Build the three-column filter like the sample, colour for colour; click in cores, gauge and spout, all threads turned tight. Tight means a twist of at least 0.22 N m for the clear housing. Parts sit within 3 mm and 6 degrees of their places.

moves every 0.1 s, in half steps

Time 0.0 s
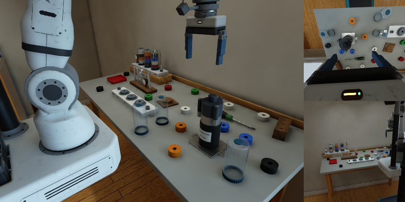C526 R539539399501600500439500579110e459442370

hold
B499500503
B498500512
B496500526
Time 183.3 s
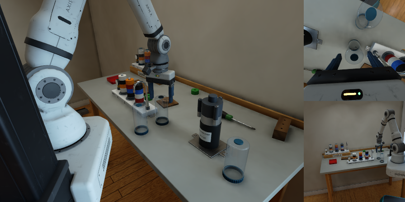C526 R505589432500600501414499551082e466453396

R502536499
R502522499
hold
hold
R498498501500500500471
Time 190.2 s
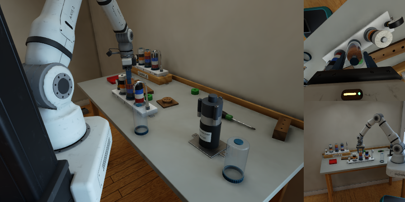C526 R464585488500600500502500600058e446462423

R501500502500606500500
R501500502498606501500
R500500500498606501500
R500500500498606501500
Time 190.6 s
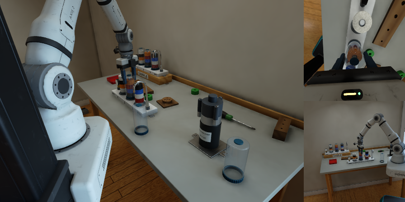C526 R464585488500600501572499570058e446462423

R500500500498606501500
R500500500498606501500
R500500500498598501500
R500500500498562501500
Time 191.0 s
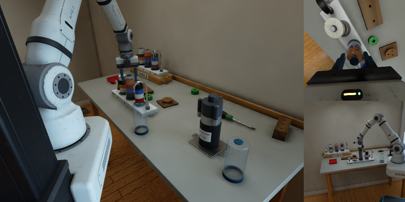C526 R464585488500600501600500505058e446462423

hold
R500500500498504501500
hold
hold
R500500500498496501510
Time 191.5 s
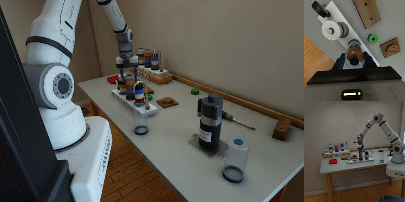C526 R464585488500600501600500501058e446462423

R500500500498488501500
R500500500498452501500
R500500500500412500500
R500500500501394502500
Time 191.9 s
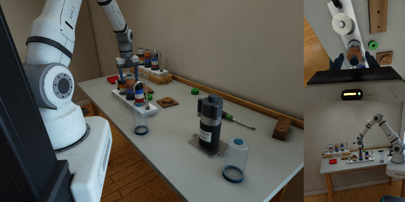C526 R464585488500600500590500544068e446462423

R499498498501390502500
R500500500500390500500
R500500500500390500500
R500500500500390500500
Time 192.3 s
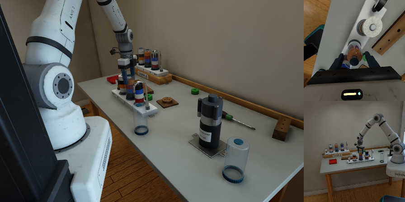C526 R464585488500600500531500595068e446462423

R500498500500390500500
R499498498500390500500
R500500500501390502500
R500500500501392502500
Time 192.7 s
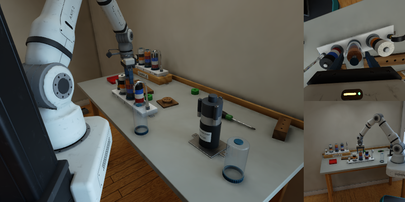C526 R464585488500600500453500588068e446462423

R500500500500392500500
R499500498500390500500
R500500500500390500500
R500500500500390500500
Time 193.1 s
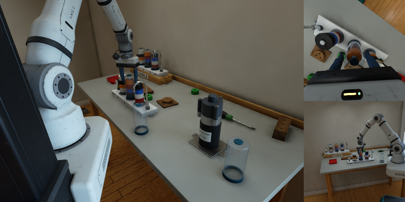C526 R464585488500600500404500527068e446462423

R500500500501390502500
R500500500501390502500
R502498499500390500500
R500498500502390499500
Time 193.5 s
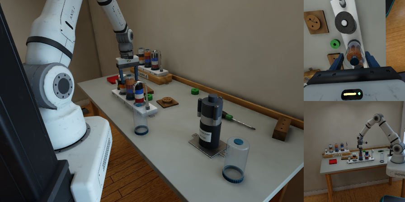C526 R464585488500600500414500449068e446462423

R498500501502390499500
R500500500500390500500
R500500500500390500500
R500500500501390502500
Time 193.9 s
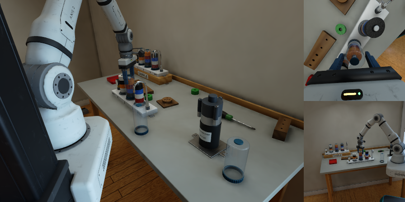C526 R464585488500600500478500403068e446462423

R499500498501390502500
R499498498500390500500
R500498500500390500500
R500500500500390500500
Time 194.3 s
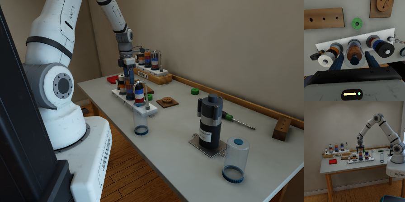C526 R464585488500600500555500416068e446462423

R502500499501398502500
R500500500501430502500
R500500500502466499485
R500500500502488499500
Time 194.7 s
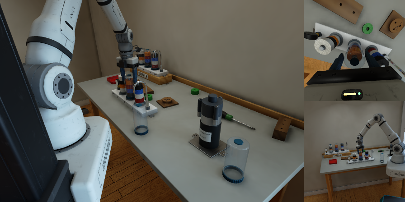C526 R464585488500600500585500448067e446462423

hold
R500498500500508500500
R498500501500522500500
R498500501500556500500
